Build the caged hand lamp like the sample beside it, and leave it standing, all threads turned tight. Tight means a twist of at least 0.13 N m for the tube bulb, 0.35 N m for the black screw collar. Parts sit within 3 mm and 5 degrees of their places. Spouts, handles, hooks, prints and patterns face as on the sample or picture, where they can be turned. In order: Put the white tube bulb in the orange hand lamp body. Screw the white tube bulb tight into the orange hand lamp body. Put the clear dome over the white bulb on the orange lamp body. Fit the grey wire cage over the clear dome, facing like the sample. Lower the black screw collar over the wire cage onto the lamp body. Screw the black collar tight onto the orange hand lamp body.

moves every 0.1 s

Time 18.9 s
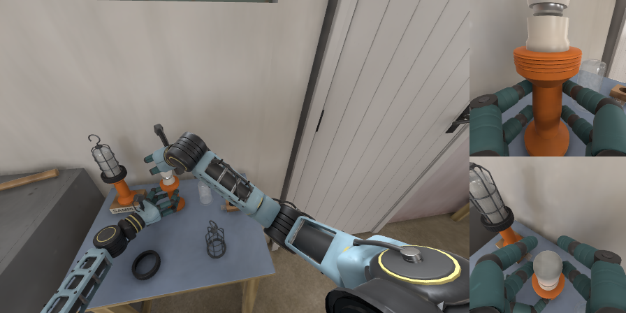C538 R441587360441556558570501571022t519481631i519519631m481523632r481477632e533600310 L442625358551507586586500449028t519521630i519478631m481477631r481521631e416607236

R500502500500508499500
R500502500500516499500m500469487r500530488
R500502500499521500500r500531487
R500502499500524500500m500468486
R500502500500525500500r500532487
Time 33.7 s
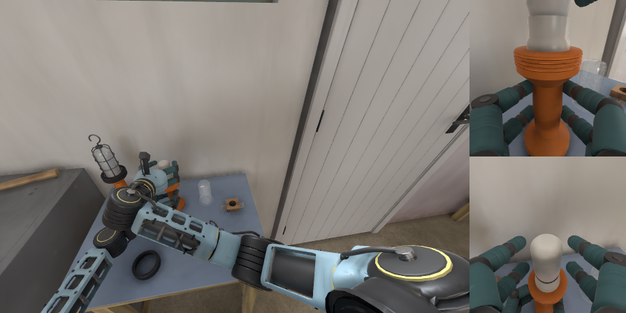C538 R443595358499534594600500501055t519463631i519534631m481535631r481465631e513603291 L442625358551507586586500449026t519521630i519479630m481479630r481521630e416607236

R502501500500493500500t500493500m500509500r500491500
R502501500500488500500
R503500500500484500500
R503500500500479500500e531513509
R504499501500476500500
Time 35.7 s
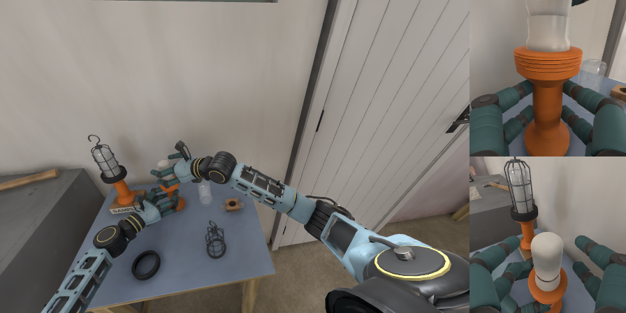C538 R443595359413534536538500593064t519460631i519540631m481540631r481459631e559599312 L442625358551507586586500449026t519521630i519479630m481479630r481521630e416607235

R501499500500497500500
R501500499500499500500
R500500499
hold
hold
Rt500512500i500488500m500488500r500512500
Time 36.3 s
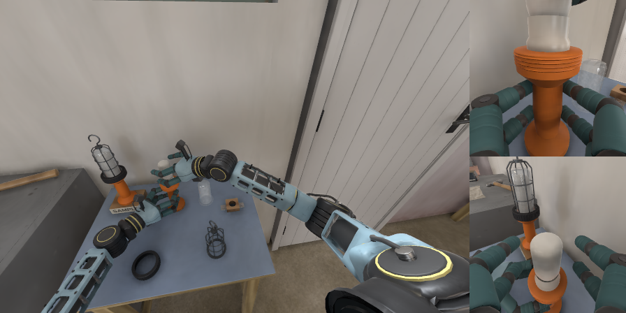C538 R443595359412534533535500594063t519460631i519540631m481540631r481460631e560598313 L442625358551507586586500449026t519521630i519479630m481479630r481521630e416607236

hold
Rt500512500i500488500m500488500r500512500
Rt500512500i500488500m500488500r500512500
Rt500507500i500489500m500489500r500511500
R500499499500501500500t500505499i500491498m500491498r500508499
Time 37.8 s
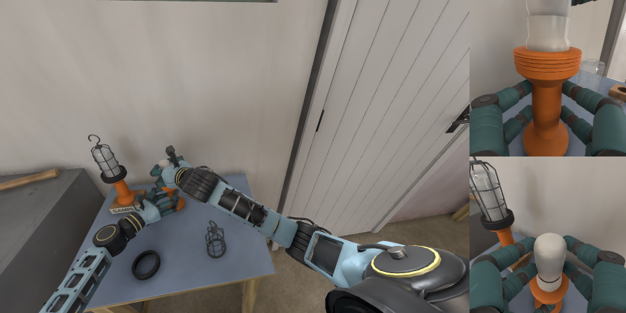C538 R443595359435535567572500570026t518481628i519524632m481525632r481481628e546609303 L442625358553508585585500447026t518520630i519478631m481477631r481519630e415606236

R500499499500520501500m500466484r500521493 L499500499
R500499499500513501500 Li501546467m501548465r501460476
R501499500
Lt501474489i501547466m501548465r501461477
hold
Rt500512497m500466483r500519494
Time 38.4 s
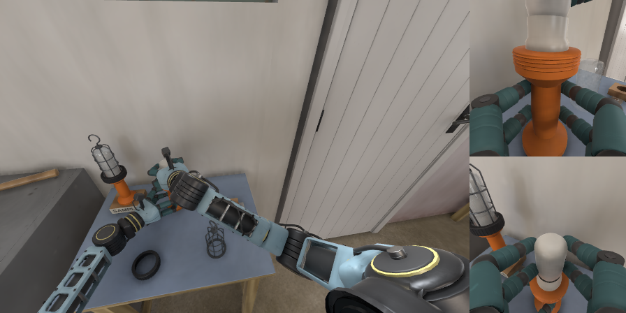C538 R443595358443535574579500561026t518481628i519524632m481525632r481482627e540610299 L442625358553508584584501446026t518519629i519477631m481476631r481518629e415606237

R501499500501501501500t500506499i500483494m500481494r500510498
R502499501501496501500t500501500i500501500m500501500r500501500
R502500501501492501500t500498500i500502500m500502500r500498500
R502500501501490501500t500496500i500504500m500504500r500496501e517495509
R502499501501491501500t500489501i500510499m500510499r500487502 Lt500473488i501546466m501548464r501459476
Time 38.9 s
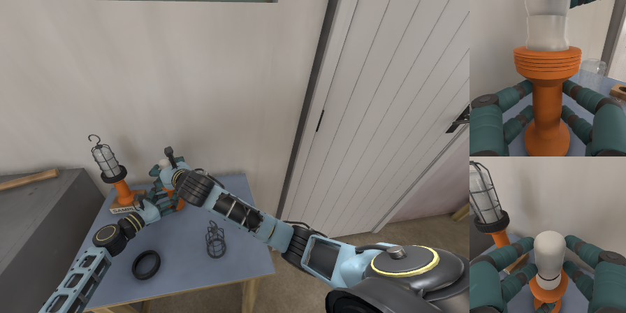C538 R443595359436535569573500568034t518477629i519527632m481528632r481479627e543610301 L442625359552508585586500448026t519521630i519479630m481479630r481521631e415606236

R501499501500493501500t500473501i500522498m500520499r500471503 Lt499471487i501545468m501546466r501457474
R502498498500495501500t500470501i500519499r500466502
R505495492t500483501i500512499m500512499r500479501 Lt500470486i501543470m501544468r501455472
R513492486500497499500t500497500r500494500
R522490482498495497500
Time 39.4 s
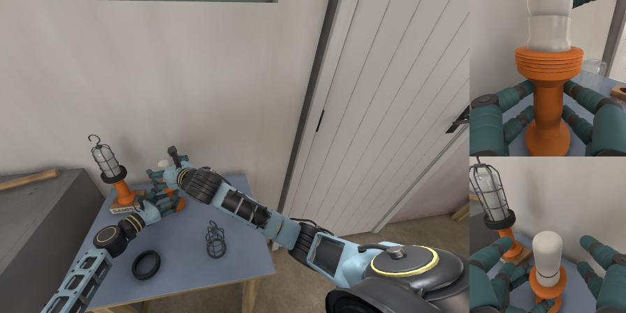C538 R446593356432534565569500573078t518452631i519546631m481546631r481450631e548609302 L442625358551508586586500449026t519522631i519480630m481479630r481522631e416607236

R535495486497490495500r500504500
R548506497495485492500
R558517508494482490500e571474512
R563524515493481489500e576465510
R562527517493481490500
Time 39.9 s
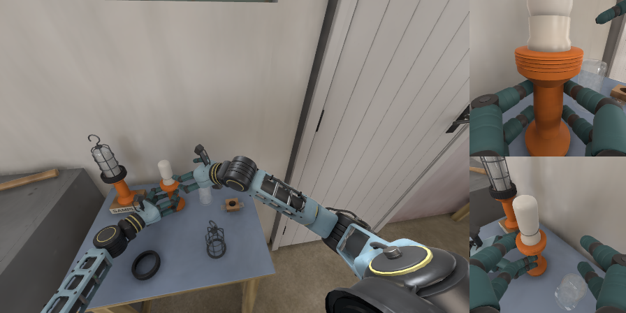C538 R465598357425547547552498585076t518454630i519546631m481547631r481453630e569603305 L442625358551508586586500449026t519522631i519480630m481479630r481522631e415607235

R559527517493482490500
R550523514494484492500
R537518510496488494500
R523511506497492496500
R512506503
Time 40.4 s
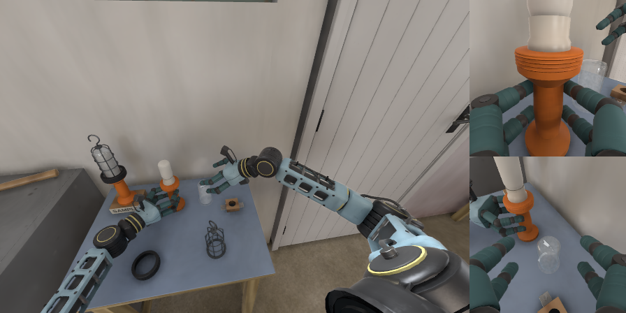C538 R481607361423557529536500593076t518454630i519546631m481547631r481453630e587591305 L442625358551508586586500449026t519522631i519480630m481479630r481522631e415607235

hold
hold
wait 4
R499500498
R499501498
hold
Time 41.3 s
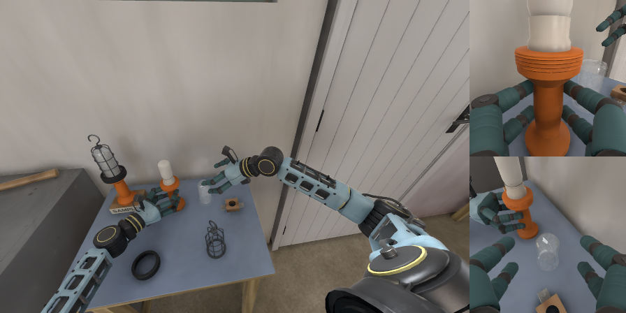C538 R482608361423557528535500594076t518454630i519546631m481547631r481453630e588590305 L442625358551508586586500449026t519522631i519480630m481479630r481522631e415607235

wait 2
Lt500469485i501543470m501544468r501455471
hold
R498500499
R495503500
R489509503
R481515506
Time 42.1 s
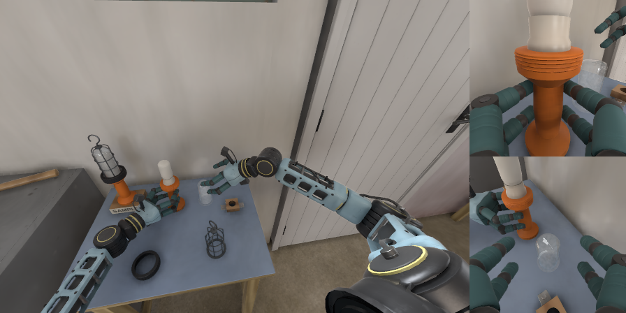C538 R481609362423557528535501594076t518454630i519546631m481547631r481453630e586591306 L442625358551508586586500449026t519522631i519480630m481479630r481522631e415607235

R475521509
R471523509
R474522508
R480516506501501500500
R487511503
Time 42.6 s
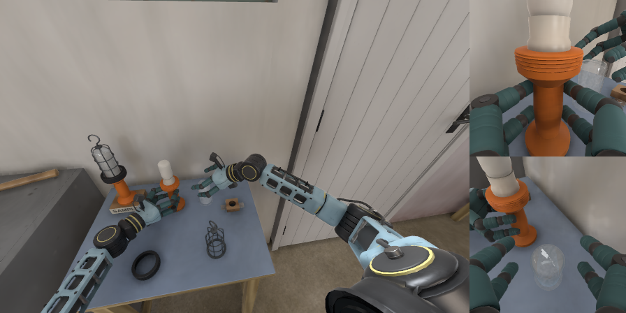C538 R471617365423557528535501594076t518454630i519546631m481547631r481453630e576597308 L442625358551508586586500449026t519522631i519480630m481479630r481522631e416607235

hold
Li501543471m501544469r501455471
hold
hold
Rt500513500i500488500m500487500r500513500
hold
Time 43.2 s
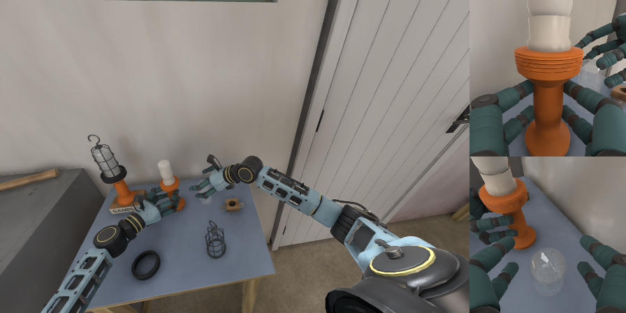C538 R469619366423557529536500593073t518456631i519545631m481545631r481455631e574598308 L442625358551508586586500449026t519522631i519480630m481479630r481522631e415607235

Rt500513500i500488500m500487500r500513500
Rt500512500i500488500m500488500r500512500
Rt500510500i500488500m500489500r500511500
Rt500503500i500494500m500495500r500505500
Rt500505499i500490498m500490498r500510498
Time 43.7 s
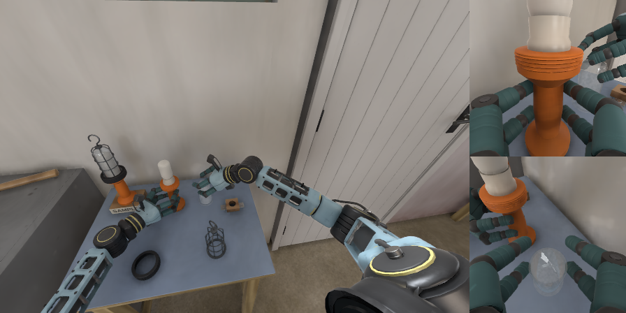C538 R469619366423557529536500593037t518474631i519527631m481530631r481470631e574598308 L442625358551508586586500449026t519522631i519480630m481479630r481522631e416607235

Rt500508498i500487496m500484496r500516496
Ri500487496m500483496
Rm500484496
Ri500497499
Rt500499500i500501501m500486497r500514497
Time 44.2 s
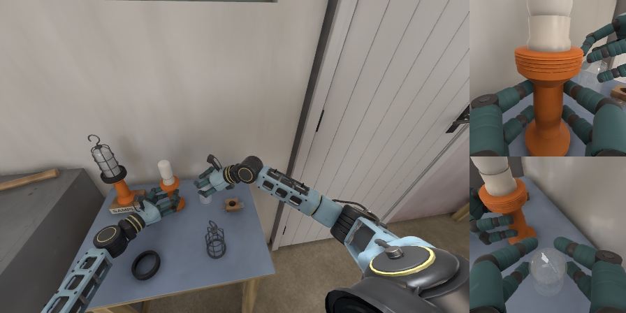C538 R469619366423557529536500593017t518481629i519515627m481529631r481471631e574598308 L442625358551508586586500449026t519522631i519480630m481479630r481522631e415607235

R500496499t500494502i500510503m500495500r500505500
R500490499i500510503m500494500r500506500
R499479499i500508503m500493500
R497465499500501500500m500491500r500508500
R494451498500502499500m500490500r500509500
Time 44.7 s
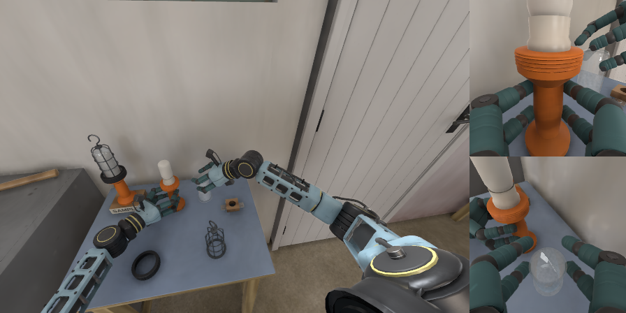C538 R469614366423557529536500593032t518476631i519524631m481529632r481471632e574597309 L442625358551508586586500449026t519522631i519480630m481479630r481522631e415607235

R492440497500504499500m500489498r500510499 Li501543471m501544469r501455470
R490433496500504499500m500489498r500511499
R490431495500504499500m500488497r500512498
R490430495500504499500m500488497r500513498 Lt499469484i501543471m501544470r501455470
R491430494500504500500m500487497r500514497e477474523
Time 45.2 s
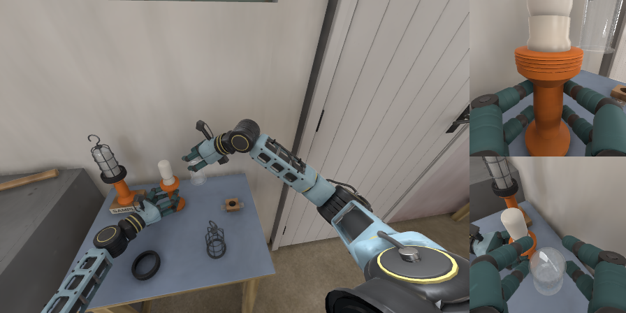C538 R465586365426559534541500591033t518476631i519525631m481529632r481471633e567591316 L442625358551508586586500449026t518522631i519480630m481479630r481521631e416607235

R491429493500505500500m500486496r500515496
R490430492500505500500m500485496r500516496
R481437490500505500500
R466449489500506501500m500484495r500517495
R454467490501505501500m500483495
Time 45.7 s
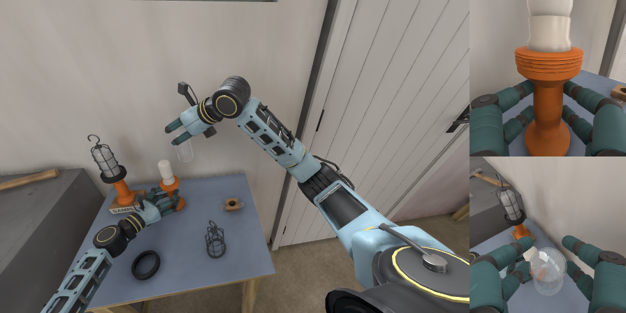C538 R457561362429559538548500588033t518476631i519525631m481529632r481472632e555579325 L442625358551508586586500449026t518521631i519480630m481479630r481521631e415607235

R447485491501505501500m500482495r500518495
R452499493m500481494r500518494
R463505495501502501500m500480494r500519494
R477505497r500520494
R489504498m500479494r500520494
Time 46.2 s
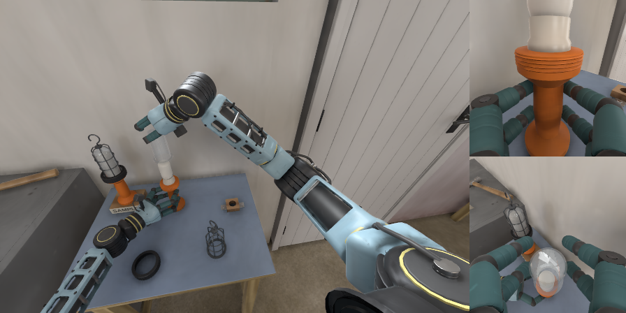C538 R442559360430558542551500586033t518476631i519525631m481529632r481472632e540575325 L442625358551507586586500449026t518522631i519480630m481479630r481521631e416607235

Rm500478493r500521493
R499501499r500522493
Rm500477493
Rm500476493r500523493
Rm500475492
R501503499500500501500r500524492
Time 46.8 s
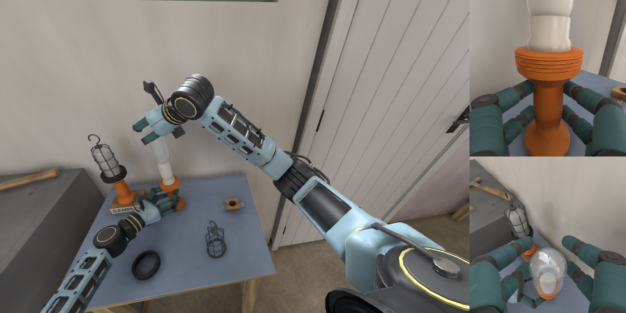C538 R441560360430558542551500586033t518476631i519525631m481528632r481472631e539575325 L442625358551508586586500449026t518522631i519480630m481479630r481521631e416607235

R501510498m500474492r500525492
R501523498m500473491r500526492
R501536498e513520494
R501547499m500472490r500527491e515523492
R501551499m500471490e516524491
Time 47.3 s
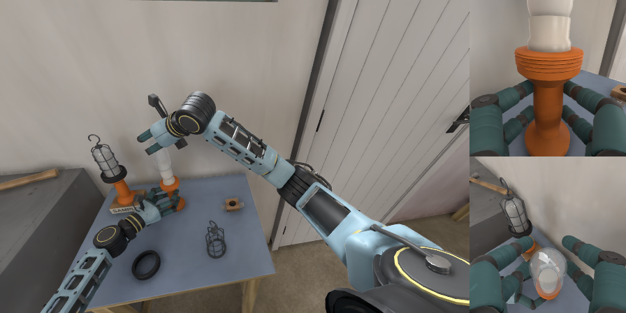C538 R441570360429557542551500586033t518476631i519525631m481528632r481472631e542581323 L442625358551508586586500449026t518522631i519480630m481479630r481521631e416607235

R501545498r500528491
R501535499m500470489r500529490
R500523499
R500516499m500469489r500530490 Lt501469484i501543472
R500510499m500468488r500530489
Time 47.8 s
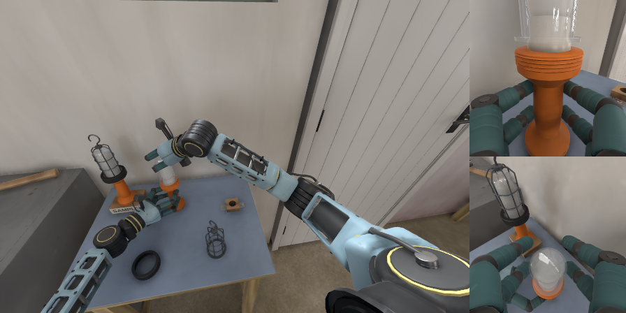C538 R441584360429557542551500586033t518476631i519525631m481528631r481472631e546588321 L442625358551508586586500449026t518521631i519480630m481479630r481521631e416607235

Rr500531489
R501502499m500467488r500532489
Rm500466487r500532488
Rr500533488
R500500499m500465487
Rt500492501i500508500m500473490r500526491 Lt500477490i500533483m500534482r500465481
Rt500480500i500520500m500485495r500514496 Lt500493498i500510497m500511497r500489497
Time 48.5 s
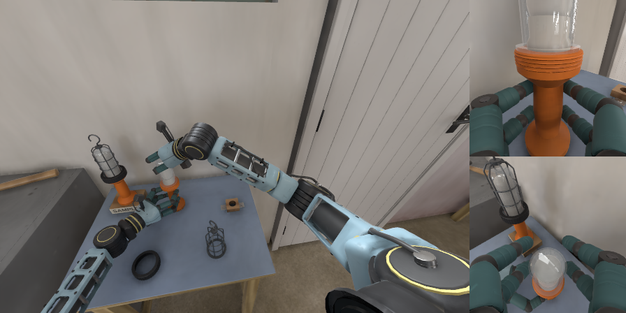C538 R441586360429557542551500586035t518474631i519525631m481528632r481472631e546588320 L442625358551508586586500449026t519521631i519479630m481479630r481522631e416607235

R500499499t500473500i500527500m500496499r500503500 Lt500501500i500499500m500499500r500501500
R500498499m500501500r500498500 L500499499t500503500i500497500m500497500r500503500
Rm500505501r500494501 L500498499t500505500i500495500m500495500r500506500
R500497499m500509501r500490501 Lt500519500i500481500m500481500r500519499
R501495498m500512501r500486501 L500498498t500530499i500469500m500469500r500531499
